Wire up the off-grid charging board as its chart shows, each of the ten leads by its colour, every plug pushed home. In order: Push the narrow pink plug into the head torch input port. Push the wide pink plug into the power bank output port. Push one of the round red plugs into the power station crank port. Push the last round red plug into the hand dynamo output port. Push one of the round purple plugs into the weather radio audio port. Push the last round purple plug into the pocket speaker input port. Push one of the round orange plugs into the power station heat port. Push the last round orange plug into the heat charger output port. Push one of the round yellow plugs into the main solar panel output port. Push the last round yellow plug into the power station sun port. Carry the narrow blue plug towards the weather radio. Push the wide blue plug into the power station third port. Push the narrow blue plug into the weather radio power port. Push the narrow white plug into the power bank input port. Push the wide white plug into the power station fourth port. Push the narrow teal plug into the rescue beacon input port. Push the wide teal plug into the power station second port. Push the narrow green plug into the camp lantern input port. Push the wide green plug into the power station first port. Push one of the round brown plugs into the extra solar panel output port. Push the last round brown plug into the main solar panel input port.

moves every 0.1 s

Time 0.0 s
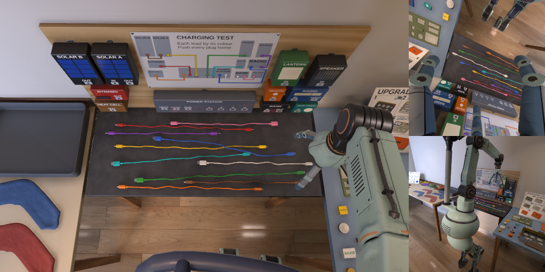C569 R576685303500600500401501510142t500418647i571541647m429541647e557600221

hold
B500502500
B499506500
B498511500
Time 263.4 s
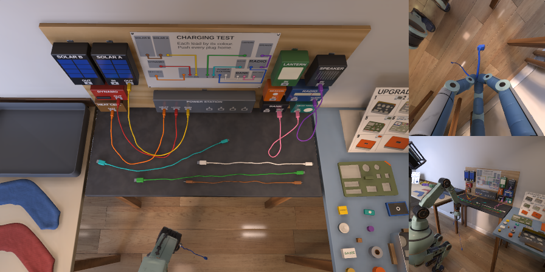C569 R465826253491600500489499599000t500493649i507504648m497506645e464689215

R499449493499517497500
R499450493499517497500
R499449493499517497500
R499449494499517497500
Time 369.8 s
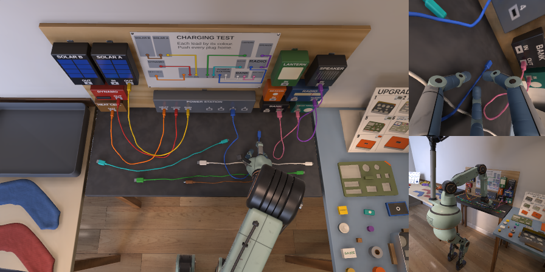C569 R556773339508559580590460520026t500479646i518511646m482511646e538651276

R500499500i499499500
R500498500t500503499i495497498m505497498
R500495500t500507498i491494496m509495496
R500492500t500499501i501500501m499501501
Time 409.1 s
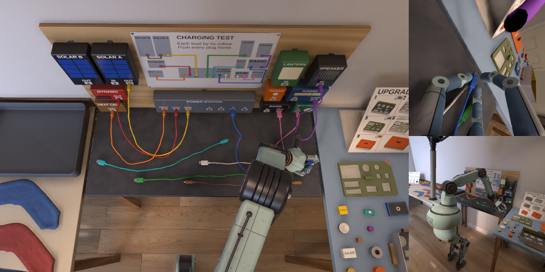C569 R608771325581558506535460415020t500481646i515509646m484510646e535661281

hold
hold
R498501500500500498500i501500500
R495501500500500496500
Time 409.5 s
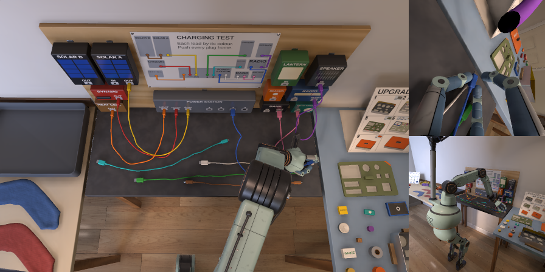C569 R607771325582557506534459415021t500481646i516509647m484510646e535661282

R492502499501500495500
R491503499501500494500
R493504499500500494500
R495504500500500495500m498498501
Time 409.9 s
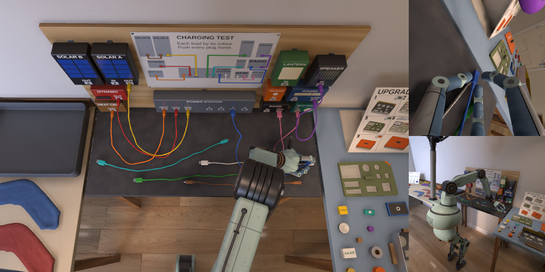C569 R604772325587550506531457415020t500481646i516509646m488512645e532664284

hold
Rm495498502
Rm494497501
Rm493497501
R499501500m492496501
R500499500500497503500
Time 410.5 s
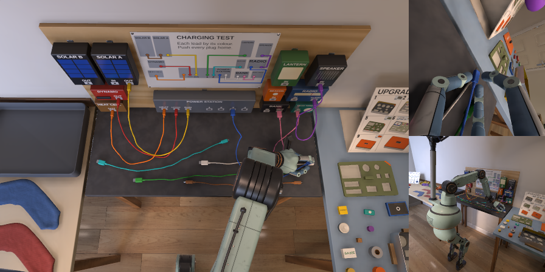C569 R604772325587549507531456415021t500481646i516509646m487512646e532665284

R501497499500494505500m491496502
R502496498500490507500m491495501
R503497497499487507500
R505499498499486505500
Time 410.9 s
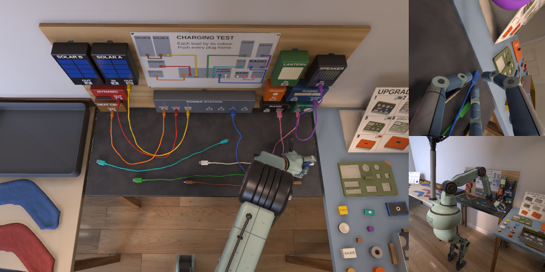C569 R605771325580557519548459422024t500481646i516509646m479507647e535658280

R507501499499486503500m499500500
R506502500500488502500m504502500
R504502501500490501500t500505500i496498500m509501500
Rm512498499
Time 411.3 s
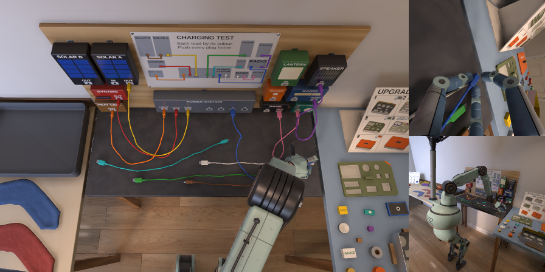C569 R606772325574559532561460432019t500484647i515508647m483508647e539655277

R500501500t500505500i496498500m507499499
Rt500499500i495498500m501500499
R500501500t500502499i499500499m503498498
Rt500505498i496498498m507495497
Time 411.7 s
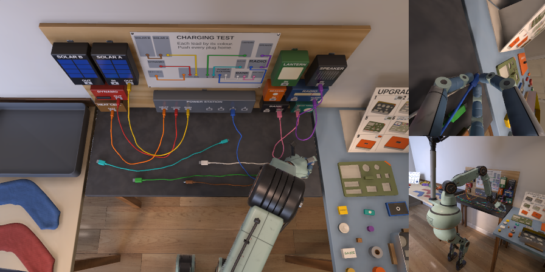C569 R606772325574559532561460432013t500485647i511507646m487509647e540655277

Rt500509496i493496495m511492495
Rt500509496i491495495m512491494
Rt500509496m510491494
Ri497498498m509490494
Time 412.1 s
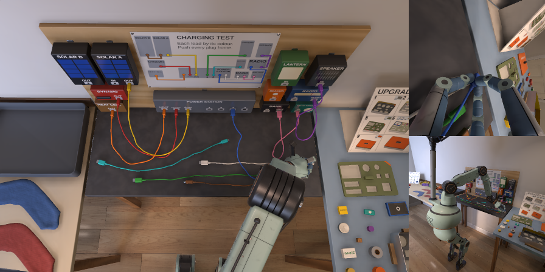C569 R606772325574559532561460432006t500486646i504503642m489509647e540655277

Ri498499499
Rm509489494
hold
hold
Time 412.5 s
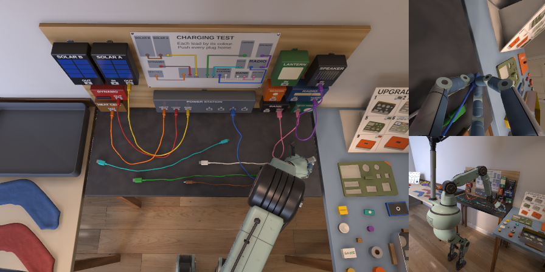C569 R606772325574559532561460432006t500486646i504503642m489509647e540655277

R500498499
R500495499500499500500m508488494
R500489500501496500500
R499484499501493500500
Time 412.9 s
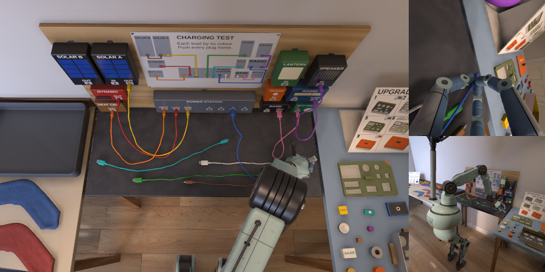C569 R606769325573558536564460434006t500486647i504502642m489508647e540653276

R492479498501490499500
R483477497501488499500
R469478495501487499500i499500500m508488494
R458480494501486499500
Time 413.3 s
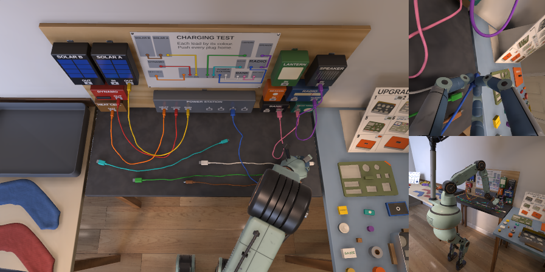C569 R596759324566557549574460446006t500486647i504502642m488508647e537642271

R453480495501485499500
R451478497501485499500
R456475506501484500500
R462471516501483500500i501500500m508488493
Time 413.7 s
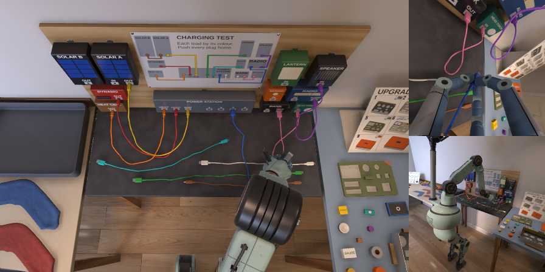C569 R576749325553555564584460464006t500486647i504502642m488508647e529632266

R473468527502483499500
R485468536502483499500
R504473542502483499500i498499499
R521480543502483500500
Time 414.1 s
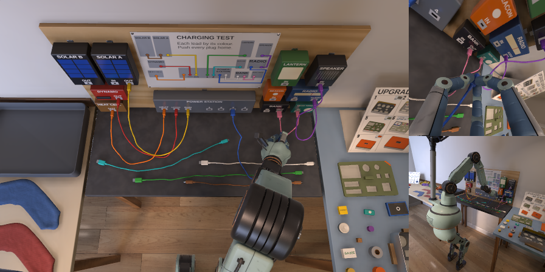C569 R572736341536553577590459485006t500486647i504502642m488507647e527625261

R531486540501484500500
R533490537501485499500i500501500
R527494531501488499500
R520497526501490499500
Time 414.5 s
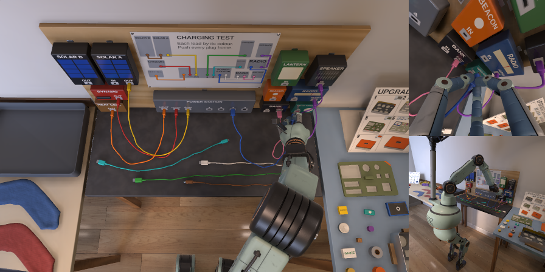C569 R583733356521552583591458503006t500486647i503503642m488507647e537631262

R511500522501491499500i499498499m512493493
R506502520501492500500
R503503518502493500500
R501502515501495500500
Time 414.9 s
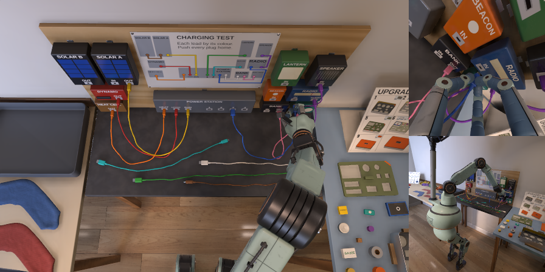C569 R585734365511550586590458513006t500486646i504502642m489509646e541637265

R501502510501497500500t500508496i499500500m509492495
R500501505501498500500t500506497i501501501m507493496
hold
hold
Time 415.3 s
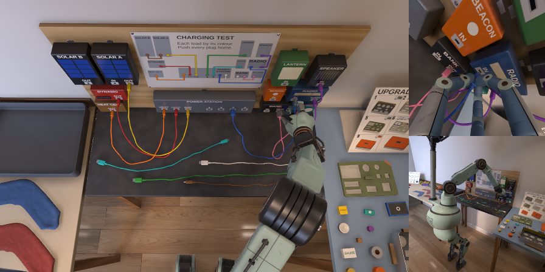C569 R585734367509550586589458515007t500486646i505503643m489509646e542639266

hold
hold
hold
R500500505496500499500
R501500508493500499500t500507497i499499499m508492495
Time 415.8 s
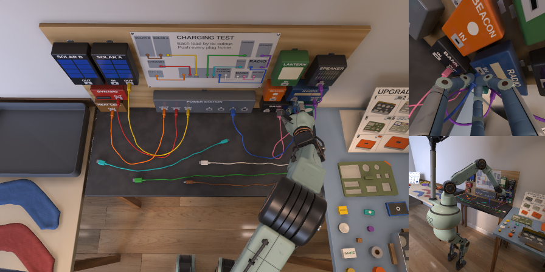C569 R586734367509550586589458515007t500486646i505503643m489509646e542639266

R502501507495500499500m509492495
R503502504
R502502503i498499499
R501502502
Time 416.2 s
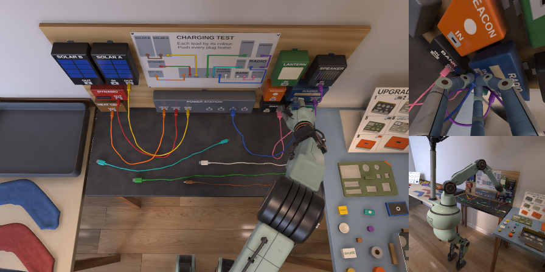C569 R587735369510555583589458518006t500486646i505503642m489509646e542640267

R500501503t500508496
Rt500509496i497498499m510491494
R500501503
hold
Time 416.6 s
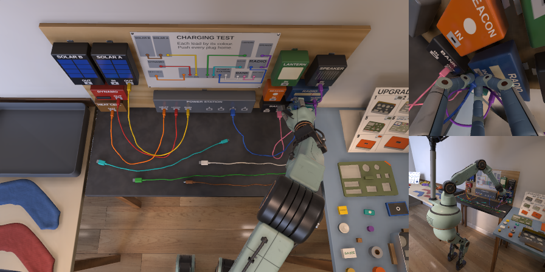C569 R587735370510555583589458518005t500487646i504503642m490509646e542641267

hold
hold
Rt500510495i496497497m512489492
Rt500511494i494496496m514488491
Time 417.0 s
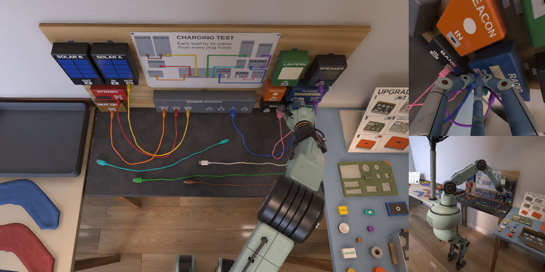C569 R587735370510555583589458518005t500487646i504503642m490509646e542641267

Rt500512494
hold
R499501503
hold
